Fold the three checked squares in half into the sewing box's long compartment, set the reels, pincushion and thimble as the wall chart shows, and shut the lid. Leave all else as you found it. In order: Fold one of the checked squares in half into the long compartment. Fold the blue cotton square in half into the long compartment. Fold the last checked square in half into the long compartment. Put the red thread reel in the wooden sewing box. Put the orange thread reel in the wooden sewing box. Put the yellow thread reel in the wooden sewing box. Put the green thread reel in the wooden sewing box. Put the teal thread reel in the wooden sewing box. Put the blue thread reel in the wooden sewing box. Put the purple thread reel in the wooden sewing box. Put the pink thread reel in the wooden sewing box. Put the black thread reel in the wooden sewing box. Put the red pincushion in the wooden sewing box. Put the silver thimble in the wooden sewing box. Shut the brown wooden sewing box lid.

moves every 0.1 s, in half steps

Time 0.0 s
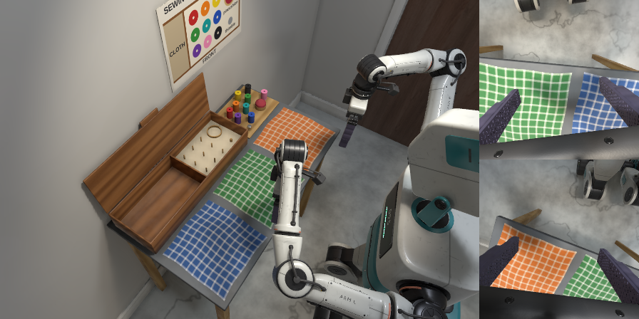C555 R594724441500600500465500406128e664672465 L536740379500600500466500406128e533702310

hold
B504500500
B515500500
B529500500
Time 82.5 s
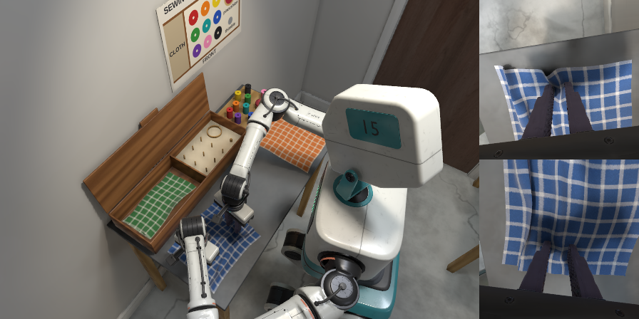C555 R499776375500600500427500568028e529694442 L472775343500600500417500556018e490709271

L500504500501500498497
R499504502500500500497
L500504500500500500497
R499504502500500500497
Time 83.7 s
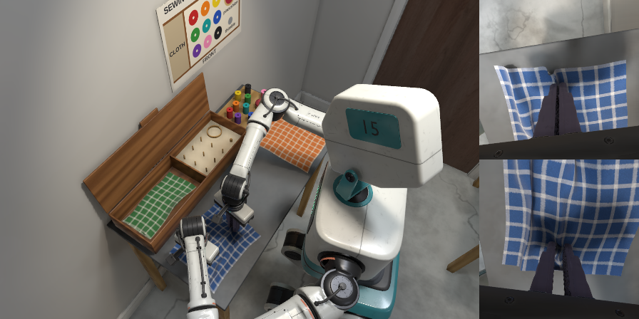C555 R499776375500600500427500568013e529694442 L472775343499600500417500556002e490709271

hold
R499504502501500498497
hold
R502504501500500500497
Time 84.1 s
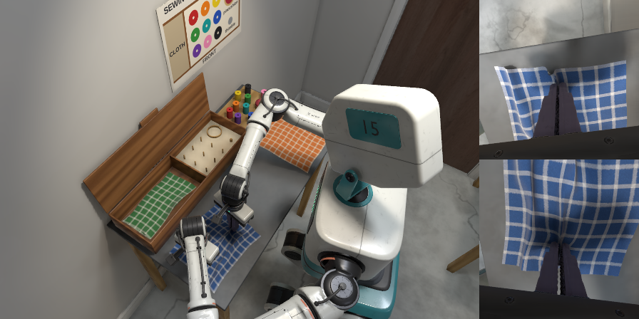C555 R499776375500600500427500568002e529694442 L472775343499600500417500556002e490709271

hold
hold
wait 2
R500504500501500498508
hold
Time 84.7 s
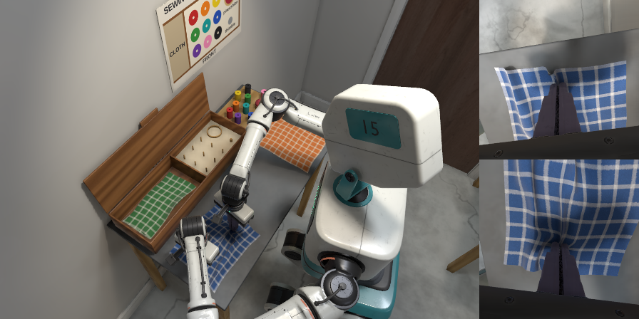C555 R499776375500600501426500568002e529694442 L472775343499600500417500556002e490709271

hold
hold
hold
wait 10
R501498503 L501498498
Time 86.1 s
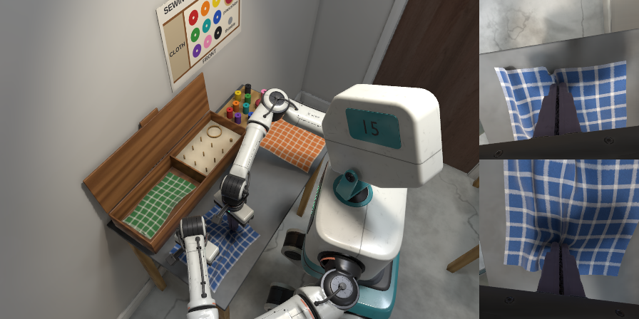C555 R499776375500600501427500568002e529694442 L472775343499600500417500556002e490709271

R501492503500498500500 L501492498
R499484502500496500500 L499484497
R499478502500494500500 L501478496
R498474503500492500500 L502474497
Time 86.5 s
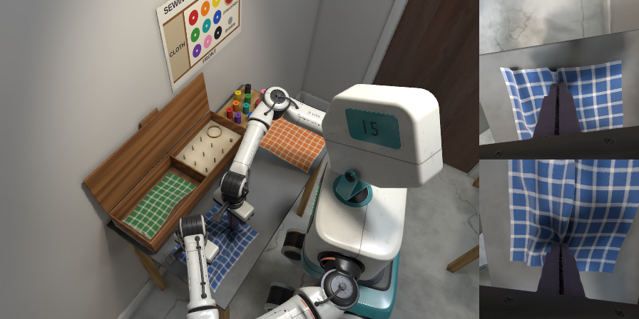C555 R498772375500600500424500565002e530693442 L472771343500600500417500556002e490708270

R498468503500492500500 L502470497
R498462506500492500500 L502464497
R498458506500490500500 L502458497
R499454504501490498500 L501452496
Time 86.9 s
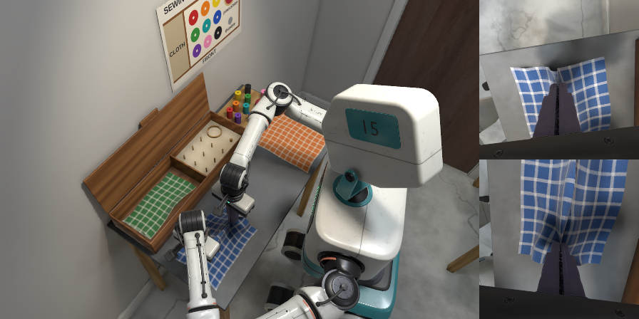C555 R498764376500600500420500560002e531690443 L473764342500600500417500556002e491705270

R498450503501492498500 L501450496e504472501
R499448504500494500500 L499448497
R499446504500496500500 L499446497
R498446503 L498446499
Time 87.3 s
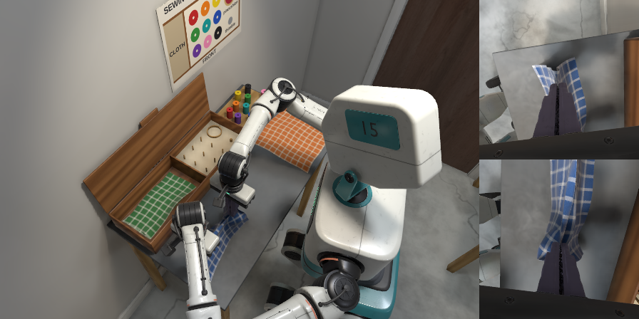C555 R497751377500600500417500556002e533685443 L473751342500600500417500556002e491700270

R498446503503498499500 L498446499
R495448507 L496448502500500500500
R493448507502500501500 L491448506501500503500
R489452509503500502500 L485452507502500504500e504466512
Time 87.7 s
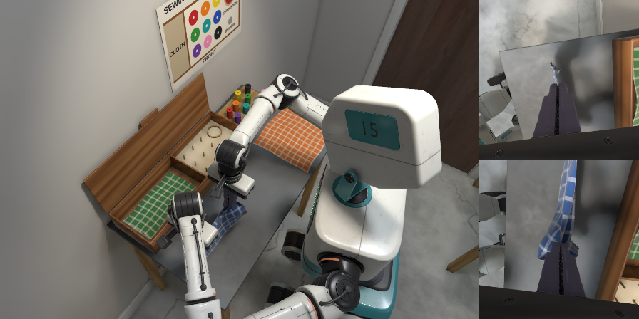C555 R496739378499600501417499556002e535680442 L472739343499600501417498556002e491695273

R487456513504500505500 L483454510502500504500e508458510
R485460514504500505500 L482460512501498506500e505466513
R483464515504500505500 L481464514503498507500
R483470515505500506500 L479470513503500507500
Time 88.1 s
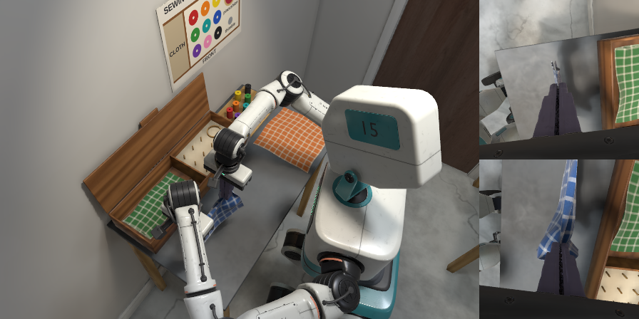C555 R492730381495600503417494555002e537676441 L468730346495600504417494555002e492688275

R483472515505500506500 L480472511503500507500
R484476513504500505500 L483474510503500507500
R485478511504500505500 L483478510
R488480511 L484480509502500504500
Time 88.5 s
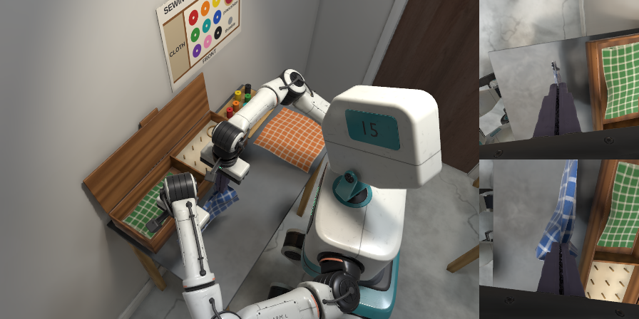C555 R489725383491599506417489555002e538674439 L465725348492600506417490555002e492686278

R488482511503500502500 L487482508504500505500
R489486509503502502500 L488484507
R492488509503502502500 L489488505501500503500
R493490507502500504500 L491490506499500504500
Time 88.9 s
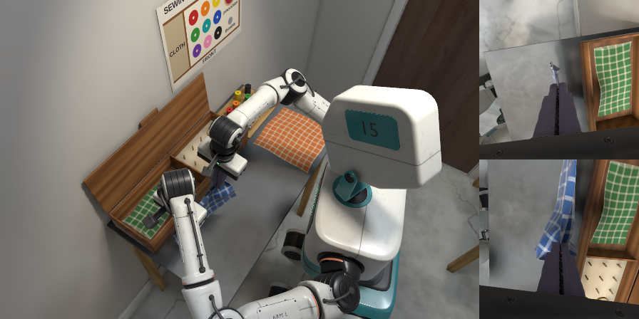C555 R487721385490599507418487555002e538672438 L463721350490599507418487556002e492685280

R495494504 L492492504
R498498503502500501500
hold
hold
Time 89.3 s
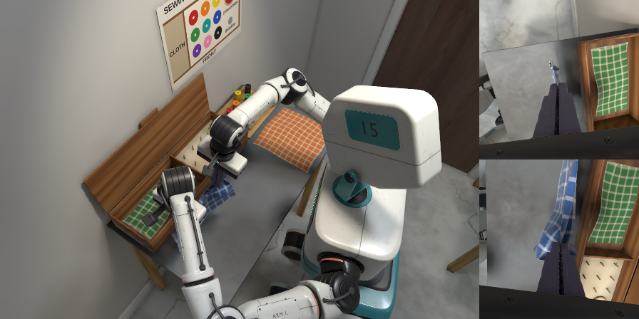C555 R486721386489599508418486555002e539672438 L462720350489599507418487556002e492684281

hold
hold
hold
hold
hold
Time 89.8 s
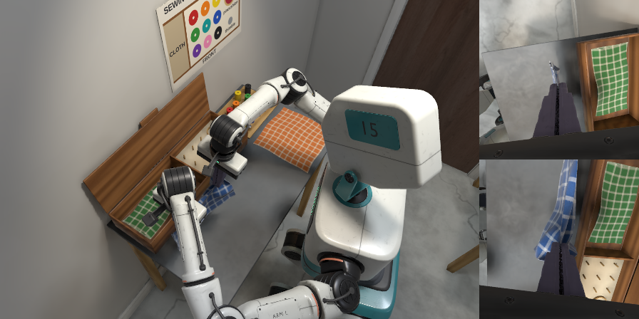C555 R486720386488599508418486555002e539672438 L462720350489599507418487556002e492684281

hold
hold
R495500504 L494502501502498501500
R491500506502500501500 L489502505
R486502510 L485502507501500503500
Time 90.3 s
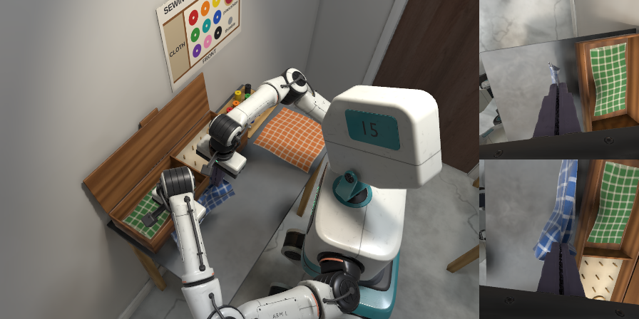C555 R485720386488599508418486555002e539672438 L461720351488599508418486555002e492684281

R484504513503500502500 L483502510
R481504514 L479502513501500503500
R477502516502502504500 L475502512502500504500
R472502520504502505500 L470502516504500505500
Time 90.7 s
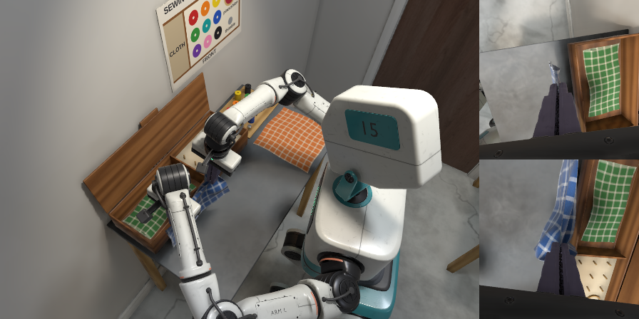C555 R482720388487599509418484555002e538672438 L458720353487599509418484555002e491684283

R468502522504500505500 L468502519503500507500
R464502524504500505500 L464502521503500507500e496494519
R462502527505500506500 L461502525503498507500
R458502529505500506500 L458502527503498507500
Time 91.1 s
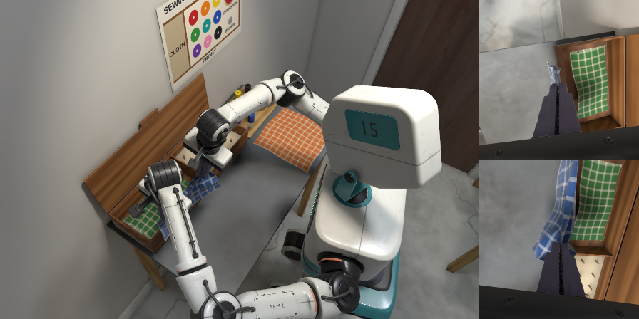C555 R474720394483598512419479554002e537673437 L450720359483598512419479554002e490684288

R454502532504500508500 L454504529504500508500
R453504533504500508500 L451504529504500508500
R453506533506500509500 L451504529504500508500
R451506532506502509500 L451504529505500511500
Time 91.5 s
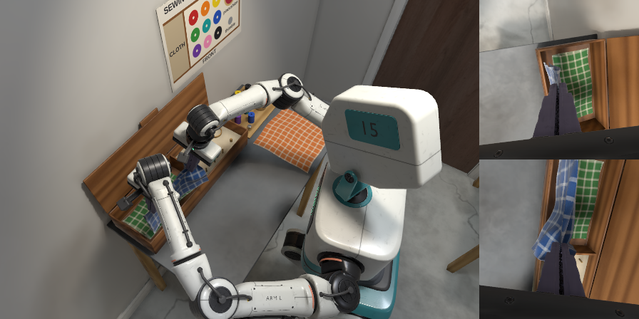C555 R464721401478596515420473553002e536675436 L440721365478596515420474554002e488685295

R452506531507502507500 L451506529505500511500
R454508532507500507500 L452508531504500508500
R453510533506500509500 L452508531504500508500e499500530
R452510535506500509500 L451508529505498511500
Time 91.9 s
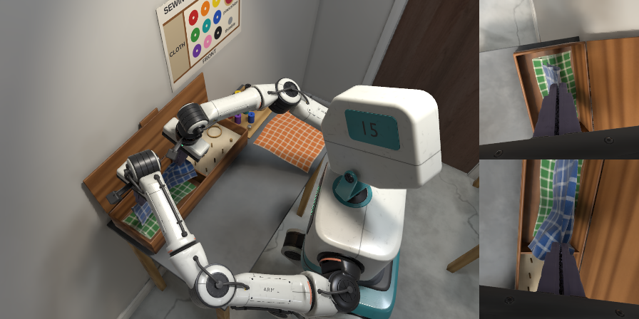C555 R455722406473595518421468553002e534677434 L431722371474595518421468553002e487685302

R451510532506500509500 L452510528505498511500
R455514530504500508500 L455514527504500508500
R458518529505500506500 L458518527504500508500
R462522527505500506500 L460522523
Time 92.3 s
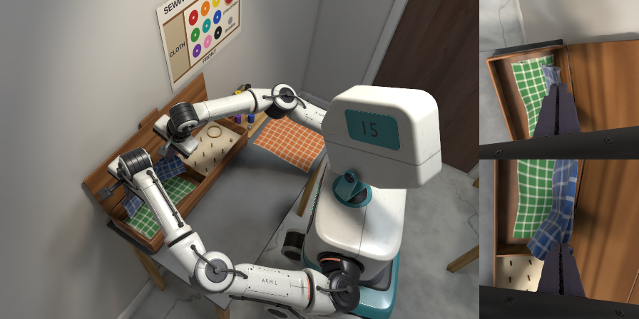C555 R445725413469593521423462551002e532681431 L421725378469593522423462552002e487688309

R465526522 L465526520502500504500
R469530520502502504500 L470528519502500504500
R475532519 L475532515
R479532517 L478530514499500504500
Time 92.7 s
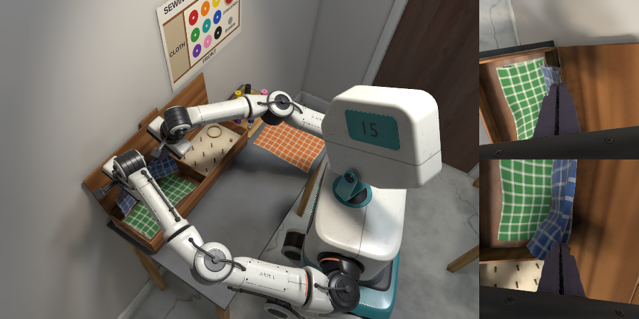C555 R438731418466591523424459551002e530685429 L414731383467591523424459551002e486691315

R480530515502500501500 L480528511
R482528512 L483526508
R486526510 L485526507502498501500
R489526509502500501500 L488526507
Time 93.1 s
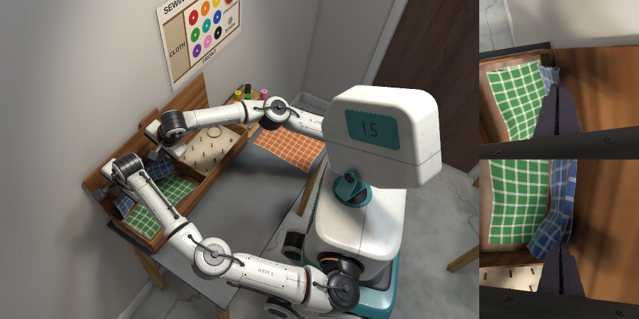C555 R435736420466591523424459551002e528689427 L410737385466591523425458551002e486695319

R490526508 L492524504
R494524505 L493520503
R497520505 L494518501
R497516505 L496516502
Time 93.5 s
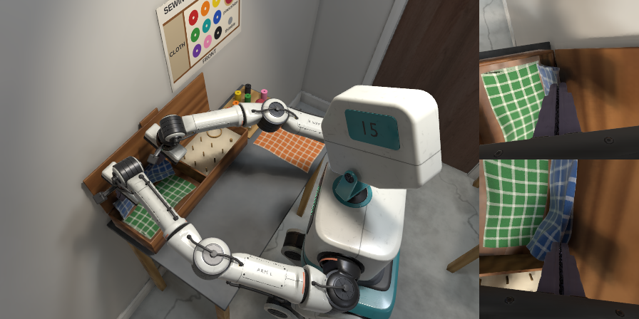C555 R433742421465591524424458550002e527692428 L409742386465591524424458550002e485697320

R498514503 L497514501
R498512503 L497512501
R498510503 L497510501
R499506502
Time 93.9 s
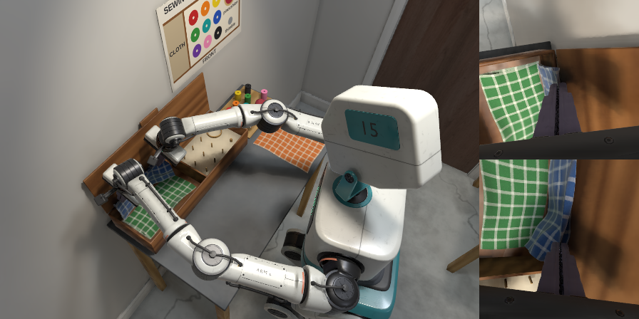C555 R432745422465591523424458550002e527693429 L408745386465591524424458550002e485699320

hold
hold
R502500501
hold
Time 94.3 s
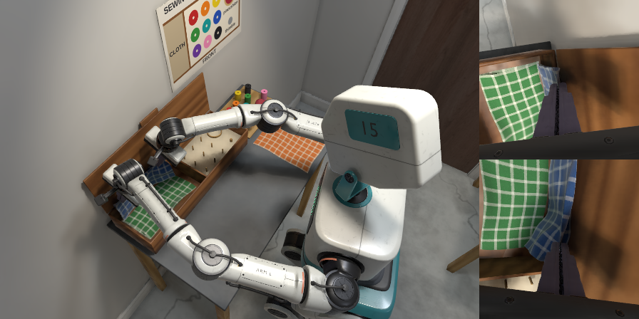C555 R432745422465591524424458550002e527693429 L408745386465591524424458550002e485699320

hold
hold
R503502499 L502502497
R507504497 L506504495
R509506494 L507506493498500499500e500494486
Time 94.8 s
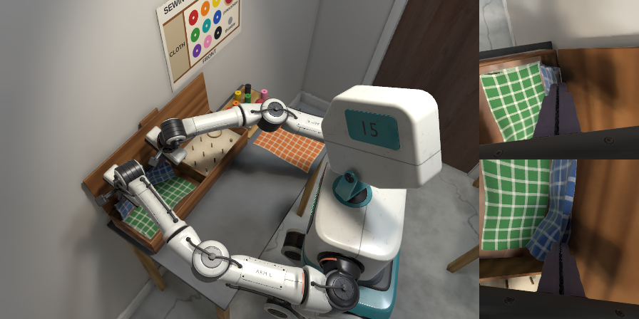C555 R433746421465591524424458550002e527693430 L409746386465591524424458550002e485699318

R512508493 L510508492
R515510493499500497500 L514510490498500499500
R516510491498500496500 L515512489
R516512491 L515512489499500497500
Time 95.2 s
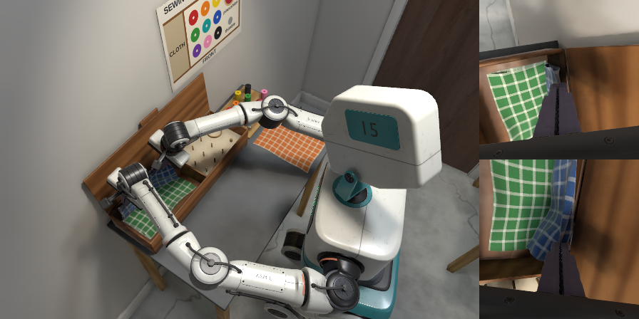C555 R435747420466591523424459550002e528692433 L411747384466591523424459551002e484699313

R516512491 L515514489498500496500
R517512490498500496500 L516514487
R518512491 L518514488497500498500
R518514491498500496500 L515516489496500495500
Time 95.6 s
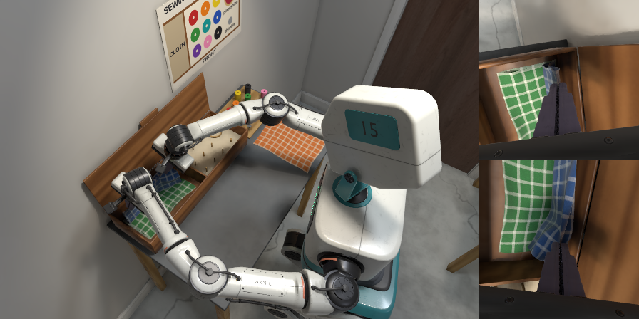C555 R439750417468592522423461551002e528692436 L415750382467592522423461551002e483699309

R516516491498502496500 L517516490
R516516491497502493500 L515516489498500496500
R516516491497500493500 L515516489496500495500
R516516491e502494504 L514516490496500495500
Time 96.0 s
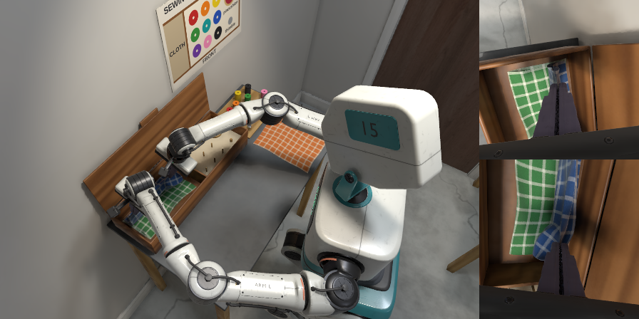C555 R443754415471594520422465552002e528693437 L418754379471594520422465552002e483701307

R515516493498500496500e502496504 L514516490496500495500
R516514491496500495500 L515516489496500495500
R516516491496500495500 L515518489496500495500
R516516491497500493500 L514518490496500495500
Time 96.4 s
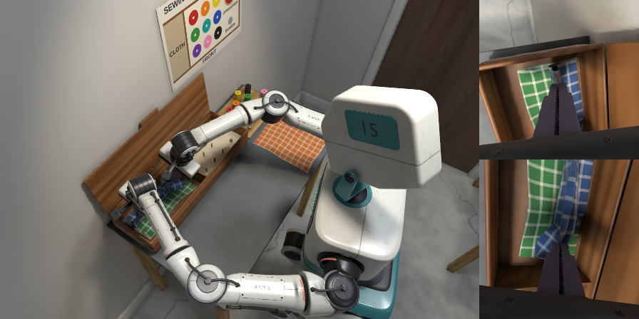C555 R446757413473595518421468553002e529693439 L421757378474595518421468552002e483702305

R515516493497500493500 L514516490496500495500
R513516492498500496500 L514518490496500495500
R513516492498500496500 L514518490496500495500
R516516491497500493500 L515518489495500494500
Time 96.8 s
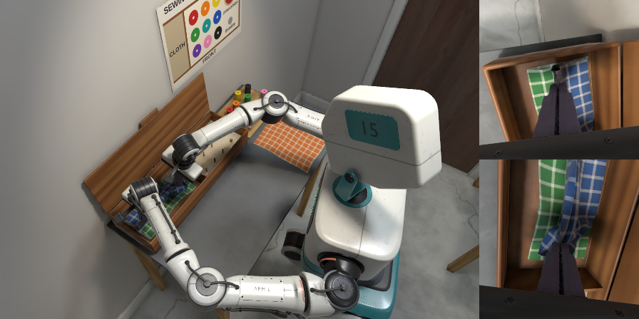C555 R449760411477596515420472553002e529695439 L424760376477596516420472553002e483703304

R515518493497500493500 L514518490495500494500
R515518493497500493500 L513518492496500495500
R513516492496502495500 L514518490496500495500
R513514492496502495500 L512516489496500495500
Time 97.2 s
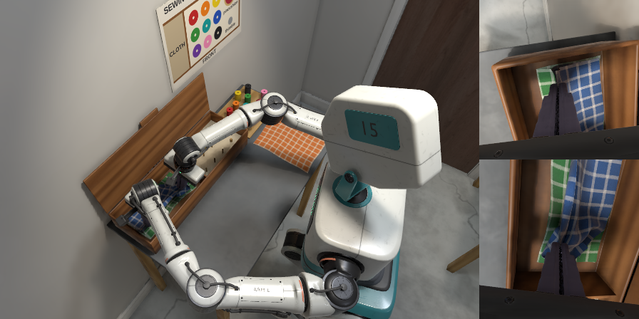C555 R452765409481597513419478554002e528697440 L428765373482597512419478554002e483705303

R512514493496500495500 L510514492496500495500e501500498
R511514495498500496500 L509514494496500495500e501496503
R508512496499500494500 L509512494
R508510496499500494500 L507510493497500498500
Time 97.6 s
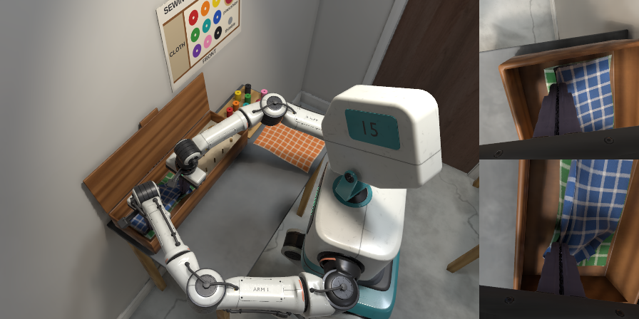C555 R454768407485598510418482555002e528698440 L430768372485598510418481555002e483705303

R508508496498500496500 L505508493498500496500
R507508497 L505508496498500496500
R504506498498500499500 L505506496
R503504499
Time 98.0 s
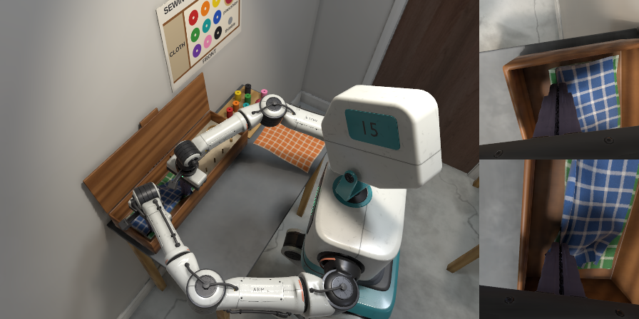C555 R455769406487599509418484555002e528699440 L431769371487599509418484555002e483705303

hold
hold
hold
R500498500501500498516
hold
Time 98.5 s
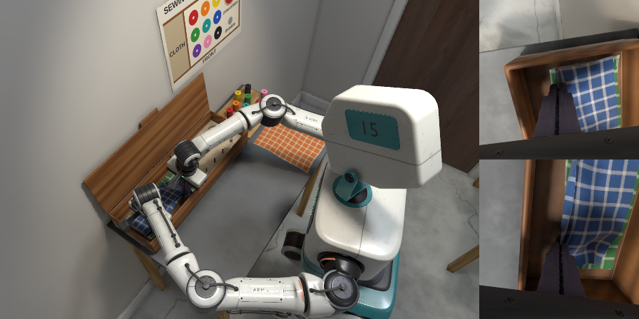C555 R456769406487599509418484555002e528699440 L431769371487599509418484555002e483705303

R500500500
hold
hold
hold
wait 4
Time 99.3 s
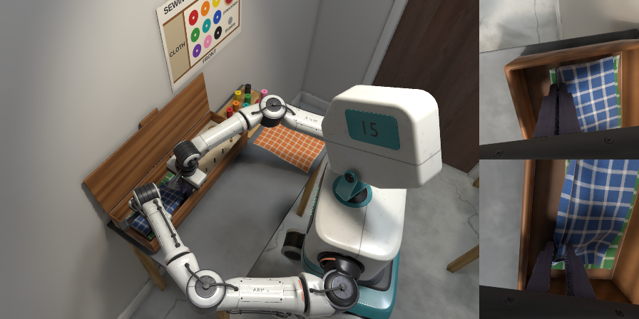C555 R456769406488599509418485555018e528699440 L431769371487599509418484555002e483705303

R500492500500500500506
R500484500
R500478500
R502476501
